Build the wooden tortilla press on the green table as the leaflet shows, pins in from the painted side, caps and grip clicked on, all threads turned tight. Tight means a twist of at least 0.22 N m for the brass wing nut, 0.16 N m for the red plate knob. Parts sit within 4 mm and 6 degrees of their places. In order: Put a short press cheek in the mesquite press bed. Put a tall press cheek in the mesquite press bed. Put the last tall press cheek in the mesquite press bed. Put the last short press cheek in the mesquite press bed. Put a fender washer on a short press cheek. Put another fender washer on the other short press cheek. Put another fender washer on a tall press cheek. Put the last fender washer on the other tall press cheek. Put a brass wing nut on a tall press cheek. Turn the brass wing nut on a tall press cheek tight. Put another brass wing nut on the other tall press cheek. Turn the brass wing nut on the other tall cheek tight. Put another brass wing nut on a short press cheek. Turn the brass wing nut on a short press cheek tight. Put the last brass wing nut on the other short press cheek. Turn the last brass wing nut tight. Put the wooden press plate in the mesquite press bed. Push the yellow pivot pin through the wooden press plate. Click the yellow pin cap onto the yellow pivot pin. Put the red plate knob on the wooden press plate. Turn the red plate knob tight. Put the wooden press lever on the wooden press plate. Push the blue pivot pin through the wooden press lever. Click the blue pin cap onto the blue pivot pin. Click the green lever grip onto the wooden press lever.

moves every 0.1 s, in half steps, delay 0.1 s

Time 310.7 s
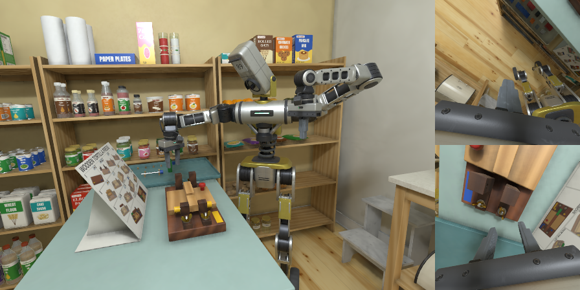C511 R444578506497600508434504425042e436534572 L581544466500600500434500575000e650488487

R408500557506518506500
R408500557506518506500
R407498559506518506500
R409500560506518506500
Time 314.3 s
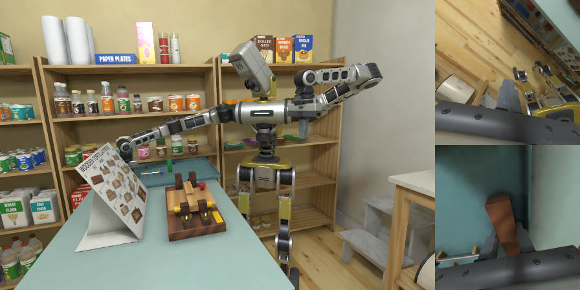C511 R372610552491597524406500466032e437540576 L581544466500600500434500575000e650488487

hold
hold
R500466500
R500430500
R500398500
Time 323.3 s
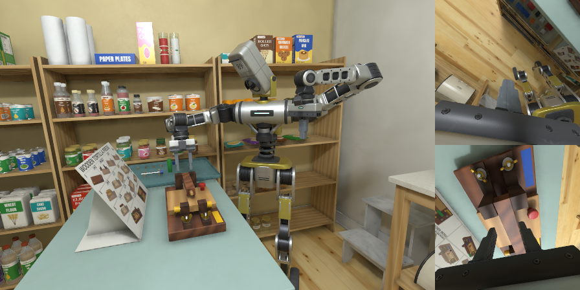C511 R461576488506597476599498516044e437537567 L581544466500600500434500575000e650488487

R457492577509536493500
R456500579509536493500
R456500579509536493500
R455502580510536494500
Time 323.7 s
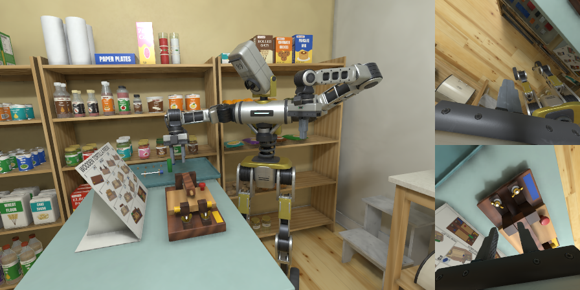C511 R452574505505598480599493489038e435531583 L581544466500600500434500575000e650488487

R456502579509536496500
R456500579508536495500
R456500579508536495500
R455500580509536496500
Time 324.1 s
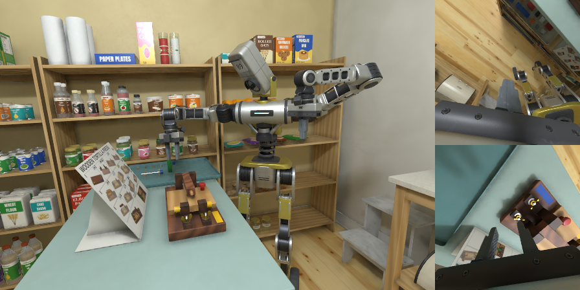C511 R442574522504599485592490463038e438523600 L581544466500600500434500575000e650488487

R456500579508536498500e528470563
R456500579508536498500
R456500579508538498500
R453500579508538498500
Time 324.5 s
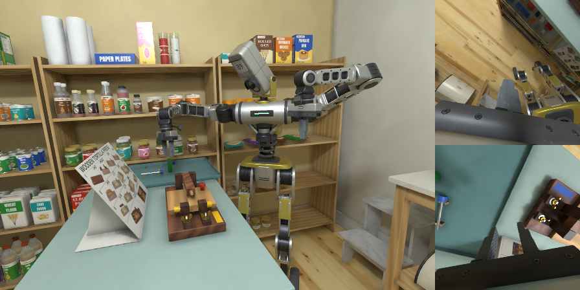C511 R433574539503599490579491439038e444516614 L581544466500600500434500575000e650488487

R456500579507536500500
R456500579507536500500
R456502579507536500500
R456504579507538500500e528486531
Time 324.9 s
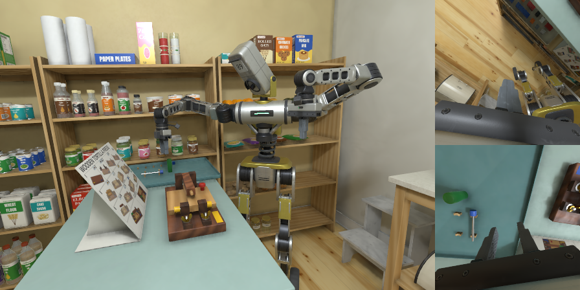C511 R424574556502600494559494419038e451510623 L581544466500600500434500575000e650488487

R457510577507536500500
R459524573506534501500
R465542563506530501500
R474556545504522500500
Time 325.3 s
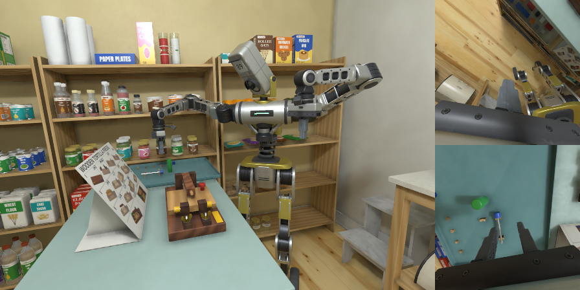C511 R415578572501600498536498407038e456507629 L581544466500600500434500575000e650488487

R484564528502512501500
R492568514502506501500
R497566505
R499558502
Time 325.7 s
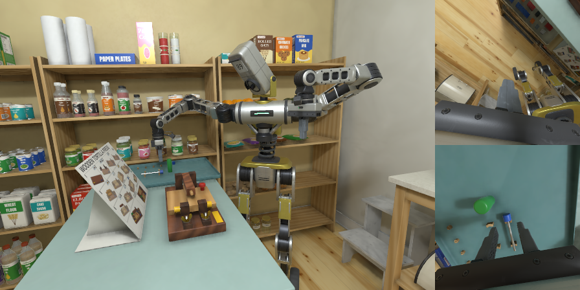C511 R412592577501600500527500404038e455507628 L581544466500600500434500575000e650488487

R500542500
R500520500
hold
hold
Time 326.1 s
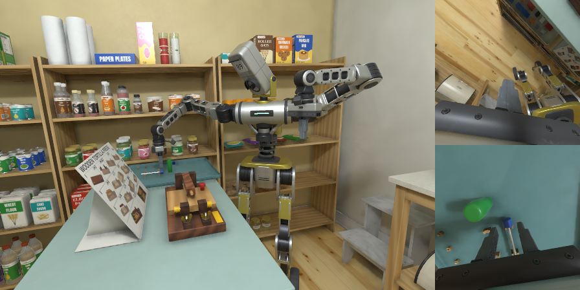C511 R412599577500600500527500404038e453509625 L581544466500600500434500575000e650488487

R502514501
R502530501
R501536503
R499534502
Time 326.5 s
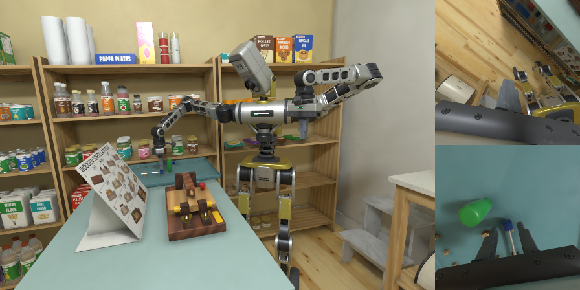C511 R412603577500600500527500404038e452510624 L581544466500600500434500575000e650488487

R500532500
R500528500
R500516500
R500504500499502502500
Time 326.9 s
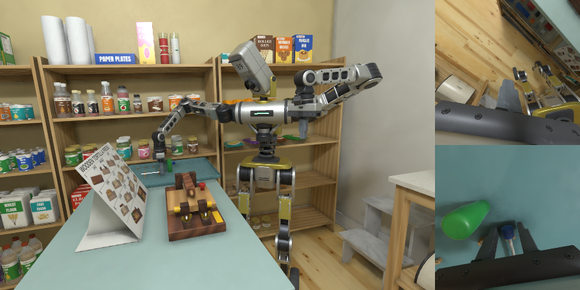C511 R412609578500600500528500404038e450512622 L581544466500600500434500575000e650488487

hold
R500498500500500500500
R500500500
R500500500500500500462
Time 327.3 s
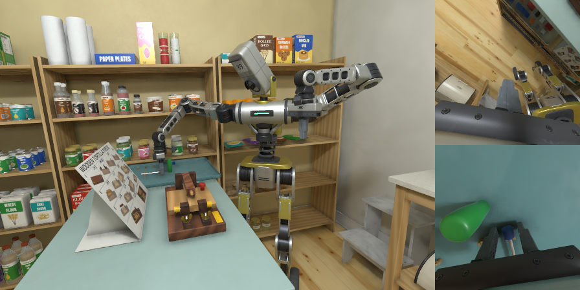C511 R412609578500600500527500404038e450512622 L581544466500600500434500575000e650488487

R500500500
hold
hold
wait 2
R500466500e513496517
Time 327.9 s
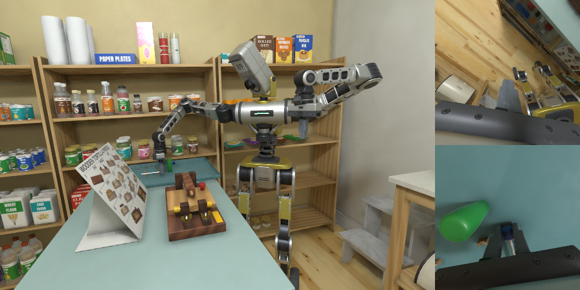C511 R412609578500600500527500404021e450512622 L581544466500600500434500575000e650488487

R500430500
R501404498
R506396494
R516398477
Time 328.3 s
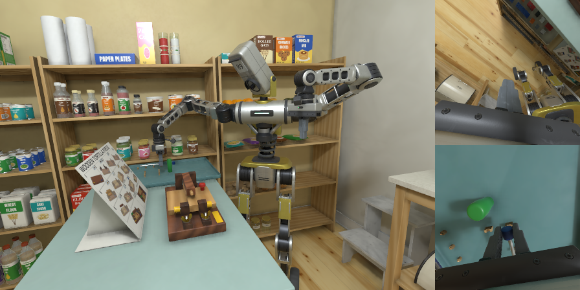C511 R412594577500600500527500404021e454509627 L581544466500600500434500575000e650488487

R530408457
R546436434
R556466417e475514476
R561488408
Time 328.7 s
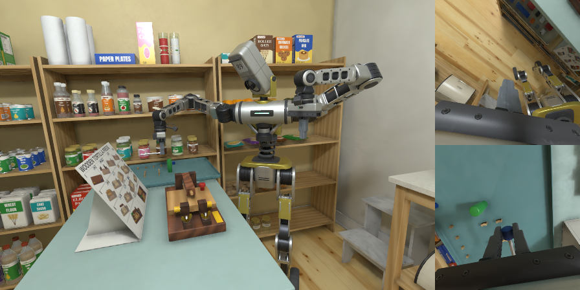C511 R420577567500600500527500404021e456506628 L581544466500600500434500575000e650488487

R564496408
R569500411
R572502413
R576502417498502499500
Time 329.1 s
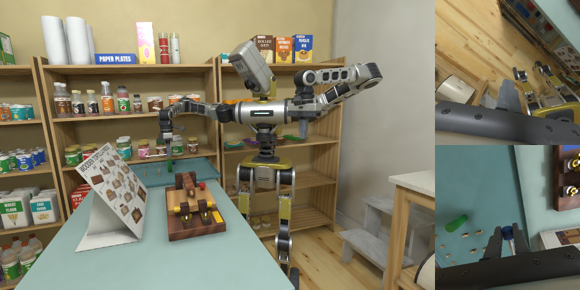C511 R433576547500600500527500404021e448511619 L581544466500600500434500575000e650488487

R581500422
R586500428
R591500433
R595500437
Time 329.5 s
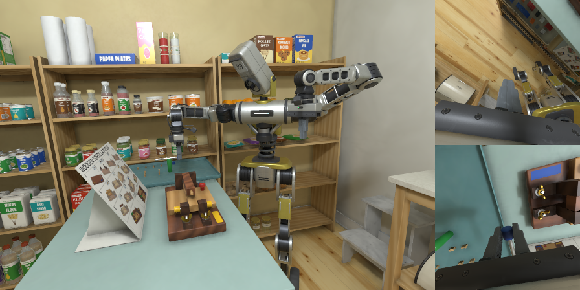C511 R451576531500600500526500403021e439521604 L581544466500600500434500575000e650488487

R596500443
R600500448e492548391
R603500451500502500500
R603500456
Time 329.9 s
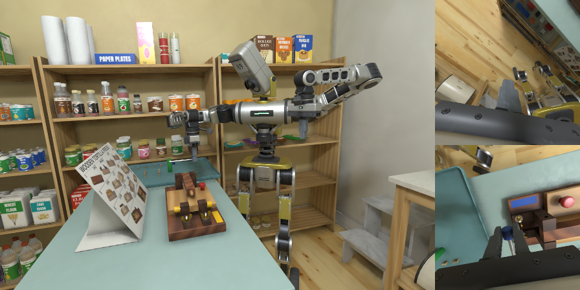C511 R472576519500600500526500403021e435533583 L581544466500600500434500575000e650488487

R603502456
R603504456e531518384
R599512458e531492395
R577530468e526496427
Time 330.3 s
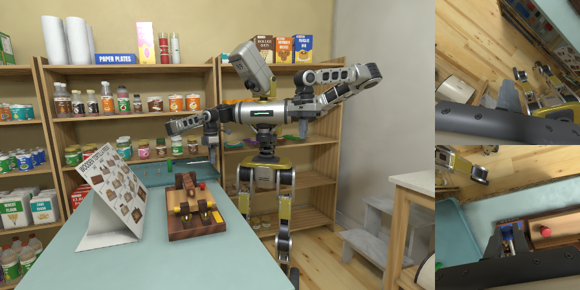C511 R494577510499600500525500403021e440540557 L581544466500600500434500575000e650488487

R549550480
R524556491
R509550496
R501530498
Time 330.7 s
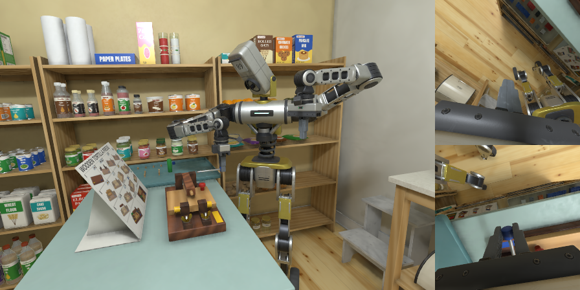C511 R503587506500600500525500403021e445542546 L581544466500600500434500575000e650488487

R500510500
hold
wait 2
R497498501
R496498500
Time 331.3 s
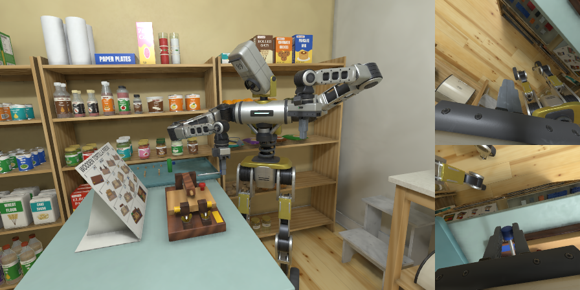C511 R503589506500600500525500403021e445544547 L581544466500600500434500575000e650488487

R492498498
R488500497
R488500497
R489500498
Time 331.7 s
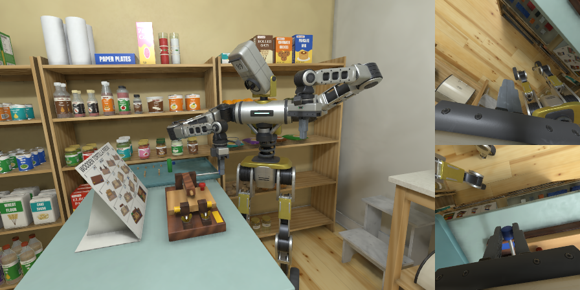C511 R501589505500600500525500403021e444543548 L581544466500600500434500575000e650488487

R490500497
R489500496
R488500497
R488500497
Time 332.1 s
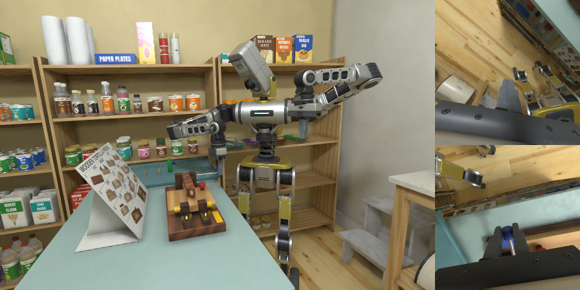C511 R499589505500600500525500403021e443543550 L581544466500600500434500575000e650488487

R490500497
R490500497
R489498496
R488498497
